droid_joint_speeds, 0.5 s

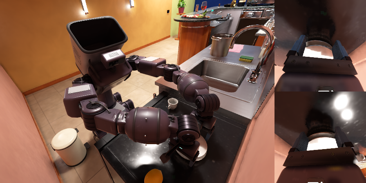R joints 139 50 -89 55 -76 88 125, 921 -143 37, -1 5 -100, -100 0 1, 80. L joints 137 31 -74 40 92 -94 -51, 922 4 38, 0 -6 -100, 100 -1 0, 80. Torso joints 40. Camera 1024 -446 570, -61 54 -58, 71 70 -9

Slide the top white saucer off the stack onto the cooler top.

[0.04, 0.30, 0.02, 0.65, 0.00, -0.05, 0.36, 0.15, -0.02, 0.33, -0.02, 0.80, 0.10, 0.02, 0.48, 0.15, -0.002]
